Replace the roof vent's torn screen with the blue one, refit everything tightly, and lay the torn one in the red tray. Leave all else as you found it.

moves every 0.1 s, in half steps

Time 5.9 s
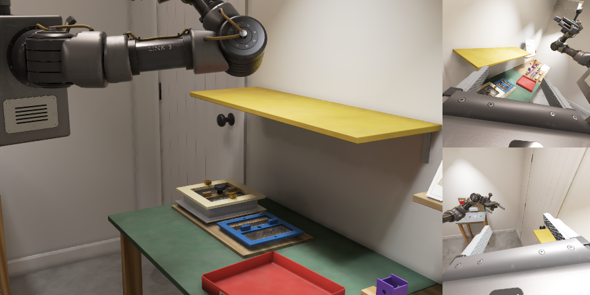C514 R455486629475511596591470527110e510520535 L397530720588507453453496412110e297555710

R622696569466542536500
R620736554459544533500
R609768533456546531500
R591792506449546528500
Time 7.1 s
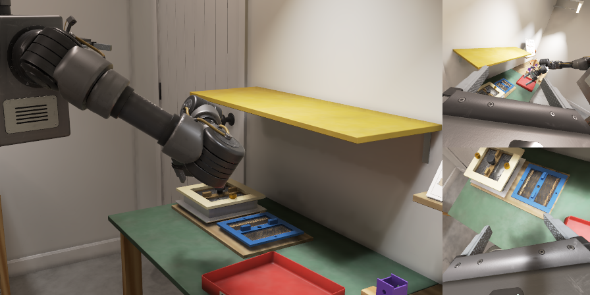C514 R487618621520580557593502465110e496574524 L397530720588507453453496412110e298555710

R493532481
hold
R500500500
hold
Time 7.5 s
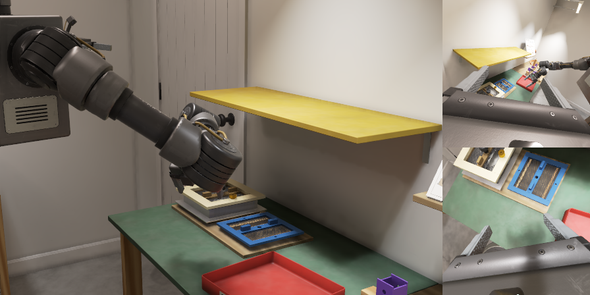C514 R486625617521582553593500463110e495576523 L397530720588507453453496412110e298555710

hold
hold
L508520490503496505500
L519542481506492510500
L530568469508486516500
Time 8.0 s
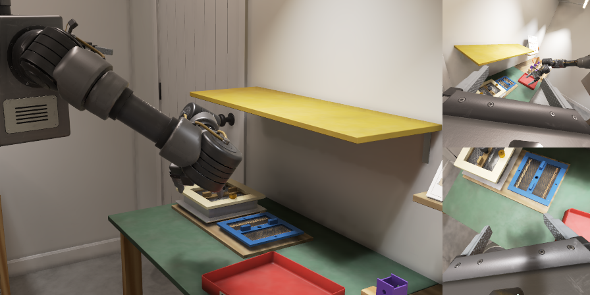C514 R486625617521582553593500463110e495576523 L399534719589510455455496411110e297556709

L536584463510484520500
L541598457511482524500
L543604456510480527500e506538484
L543604456510478527500e513538487
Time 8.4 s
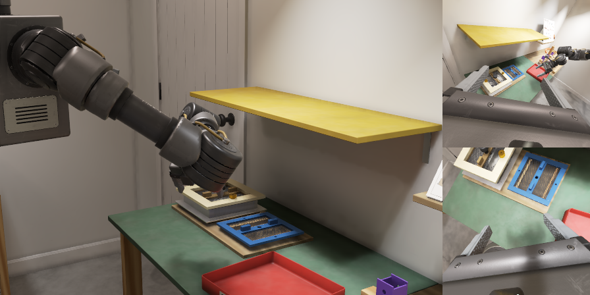C514 R486624617521582553593500463110e495575523 L407553710591528469469496405110e297563706

L543604456510478527500e520536490
L542604454508480528500e528534492
L540602455508480528500e539534494
L540604455507480529500
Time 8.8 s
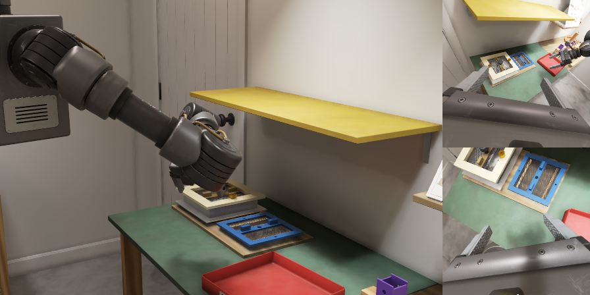C514 R486624617521582553593500463110e495575523 L415574702587546483482497402110e302570704

L540606455507478529500
L541604457505478530500
L540604455505480530500e570526502
L539602456504480528500e571514507
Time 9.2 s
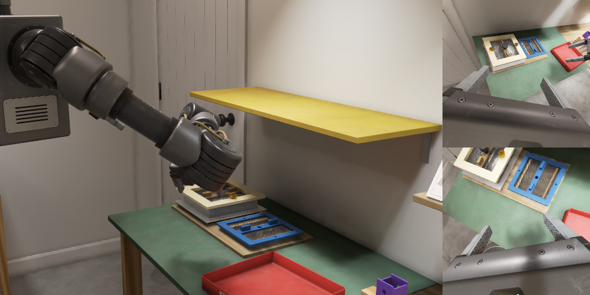C514 R486625617521582553593500463110e495575523 L424594693578562496496498400110e314577704

L536602456502480529500e576508508
L536602453502478529500e588506508
L538600455501480528500e594500506
L534592457500482526500e592500503
